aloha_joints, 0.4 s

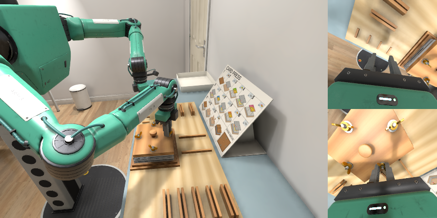R joints 54 32 -68 94 61 -92 85, 587 -150 898, 0 0 -100, 49 87 0, 18. L joints 85 30 -111 113 -104 71 105, 474 91 923, 0 0 -100, 34 -94 0, 38. Torso joints 740. Base. Camera 576 -731 1360, 0 86 -51, 100 -5 -7
[1.481, 0.528, -1.932, 1.965, -1.815, 1.231, 1.840, 0.35, 0.950, 0.555, -1.195, 1.633, 1.058, -1.611, 1.476, 0.16, 0.740, 0.000, 0.000, 0.000]

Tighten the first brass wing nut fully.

[1.481, 0.529, -1.932, 1.966, -1.816, 1.231, 1.840, 0.35, 0.936, 0.548, -1.175, 1.632, 1.045, -1.624, 1.599, 0.14, 0.740, 0.000, 0.000, 0.000]
